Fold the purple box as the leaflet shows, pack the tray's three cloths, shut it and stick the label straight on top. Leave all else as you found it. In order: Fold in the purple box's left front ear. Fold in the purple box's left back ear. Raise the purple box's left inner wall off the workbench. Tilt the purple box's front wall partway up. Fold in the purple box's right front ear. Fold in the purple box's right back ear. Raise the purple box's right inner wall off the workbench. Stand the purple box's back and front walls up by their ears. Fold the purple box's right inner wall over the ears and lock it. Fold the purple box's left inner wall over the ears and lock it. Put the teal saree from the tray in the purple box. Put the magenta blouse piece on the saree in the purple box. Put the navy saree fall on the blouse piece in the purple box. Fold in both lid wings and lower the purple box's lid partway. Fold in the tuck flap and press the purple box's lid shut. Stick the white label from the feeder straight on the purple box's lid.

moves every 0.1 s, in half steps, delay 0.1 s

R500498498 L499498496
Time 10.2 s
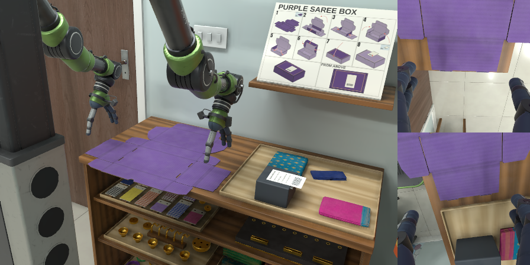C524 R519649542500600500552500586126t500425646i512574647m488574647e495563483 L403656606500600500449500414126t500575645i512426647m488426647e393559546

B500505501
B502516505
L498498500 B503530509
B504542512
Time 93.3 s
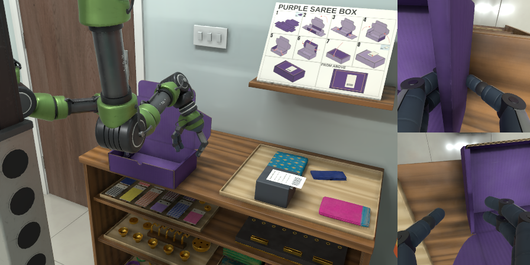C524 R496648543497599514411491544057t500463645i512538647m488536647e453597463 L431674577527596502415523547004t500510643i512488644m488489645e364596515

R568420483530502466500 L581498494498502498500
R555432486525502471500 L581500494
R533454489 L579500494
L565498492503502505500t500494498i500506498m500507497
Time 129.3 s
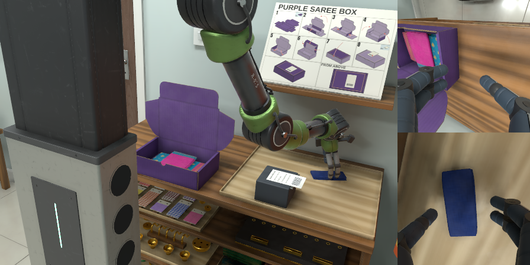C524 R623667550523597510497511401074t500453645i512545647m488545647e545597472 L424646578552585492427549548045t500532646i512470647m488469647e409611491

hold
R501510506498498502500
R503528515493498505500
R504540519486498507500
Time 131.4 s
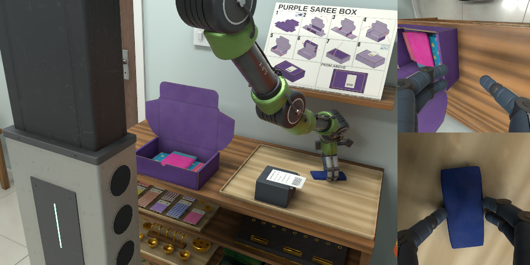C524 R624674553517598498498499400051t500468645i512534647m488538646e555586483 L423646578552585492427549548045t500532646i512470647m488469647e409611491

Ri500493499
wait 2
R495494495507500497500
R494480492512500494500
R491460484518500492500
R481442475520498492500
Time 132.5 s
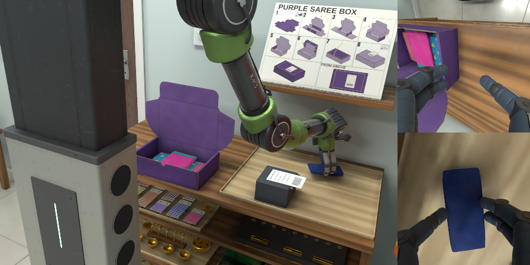C524 R617666550519598510503510401046t500470645i512530646m488536647e543598471 L423645578552585492427549548045t500532646i512470647m488469647e409611491

R364454502497466522500i500492499
R364448495497468520500t500511498i500491499m500490499
R364444483498470518500t500512497m500489498
R367444473498470516500t500513497i500490498m500488498
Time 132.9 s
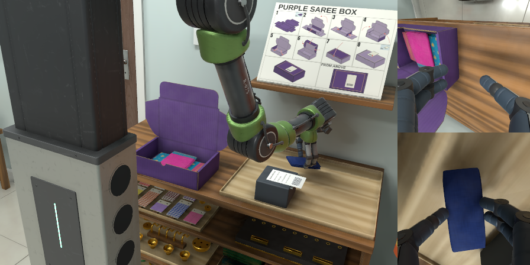C524 R596659550506599511521510403046t500470645i512530647m488536647e534603466 L424646579552585492427549548045t500532646i512470647m488469647e409611491

R366448465497472512500
R365456463500474508500t500514496i500488497m500486497
R361464460501474506500
R360470459501476504500t500516496i500487497m500485497
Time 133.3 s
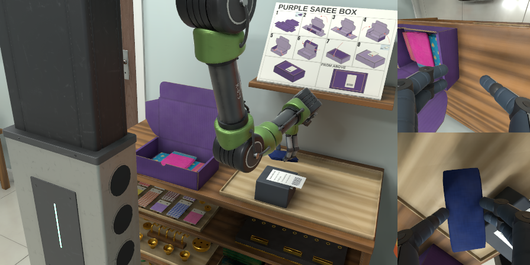C524 R575650546498599511535511407045t500471645i512530647m488536647e525607459 L423646578552585492427549548045t500532646i512470647m488469647e409611491

R359476461502476502500
R357482463502476500500t500518495i500485496m500484497
R355486469502474498500
R355490477503472497500t500519494i500484496m500482496
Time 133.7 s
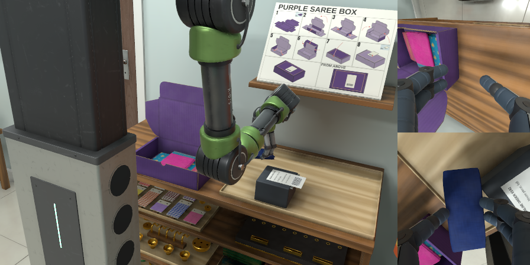C524 R552646541496599512547512413045t500471645i512530647m488536647e514610449 L423646578552585492427549548045t500532646i512470647m488469647e409611491

R355496487503470495500
R355502497503468495500t500521493i500482495m500481496
R356508512504466493500
R359512525502464490500t500522493i500481495m500480496
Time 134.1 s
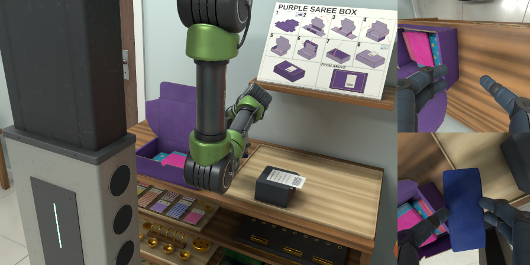C524 R529646539497599513561512421044t500471645i512530647m488536647e507611441 L423646578552585492427549548045t500532646i512470647m488469647e409611491

R363518540503464488500i500480494m500479495
R367518552503464488500t500523492m500478495
R369518560503466488500
R368516564501466486500
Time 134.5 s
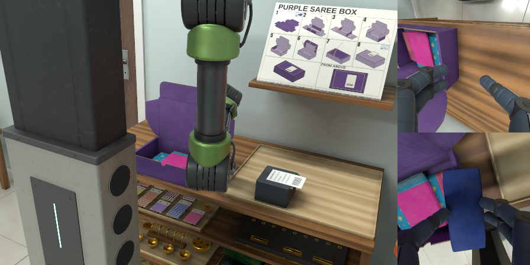C524 R507648544501599513575508435044t500472645i512530647m488536647e507611442 L423646578552585492427549548045t500532646i512470647m488469647e409611491

R369512562501466486500
R372508557503468486500t500524492i500479494
R407502540
R446500520503488497500
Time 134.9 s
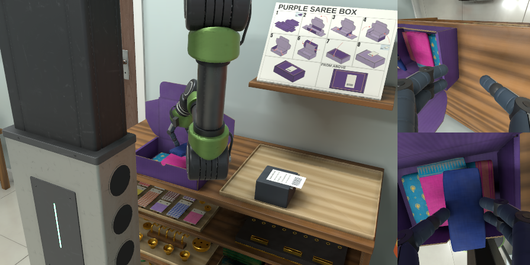C524 R487651555507599514587501450044t500472645i512530647m488536647e506610453 L423646579552585492427549548045t500532646i512470647m488469647e409611491

hold
hold
hold
hold
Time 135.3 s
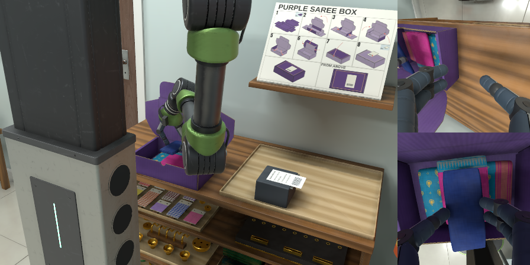C524 R480651558508598515589500455044t500472645i512530647m488536647e504609457 L423646579552585492427549548045t500532646i512470647m488469647e409611491

R508522512
R514548522
R514568522
R508574512
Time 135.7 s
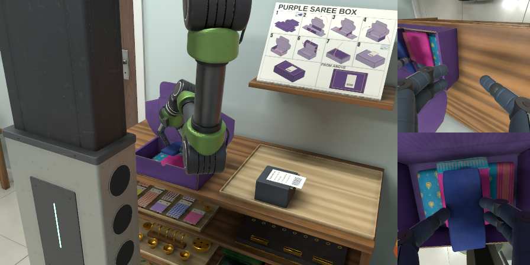C524 R481654559508598516589500455044t500472645i512530647m488536647e504609458 L423646578552585492427549548045t500532646i512470647m488469647e409611491

R503564503
R500550498t500518495i500484496m500483497
R501530496t500506499i500494499m500494499
R501516496t500499500i500501500m500501500
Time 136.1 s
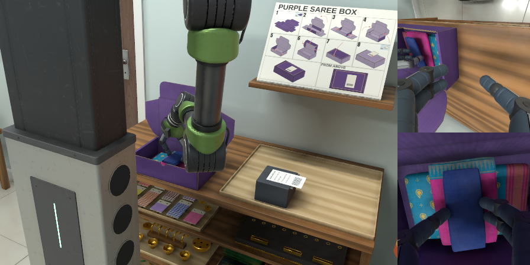C524 R482664561508599515589500455044t500472645i512530647m488535647e505609459 L423646579552585492427549548045t500532646i512470647m488469647e409611491

Rt500497500i500502500m500505501
Rt500497500i500503500m500506501
Rt500496500i500505500m500507501
Rt500491500i500510500m500511501
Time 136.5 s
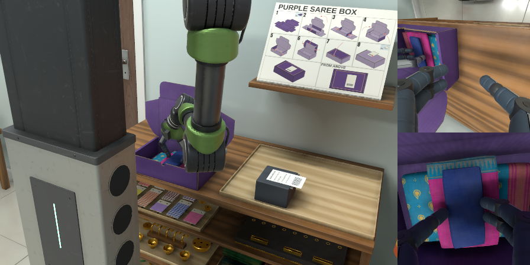C524 R482665561508598516589500455047t500469645i512532647m488535646e504609459 L423646578552585492427549548045t500532646i512470647m488469647e409611491

Ri500510500m500511501
Rt500493501m500509501
Ri500503500m500504501
Ri500499500
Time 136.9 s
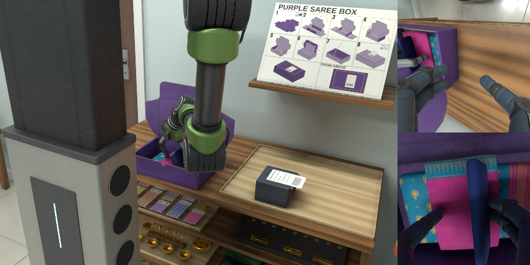C524 R482666561508598515589500455065t500461645i512542647m488545646e505609459 L423646579552585492427549548045t500532646i512470647m488469647e409611491

Ri500498500m500503500
Ri500497500m500502500
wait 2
R501498496m500501500 L500494498
R501486496e500484500 L500482498e500484502
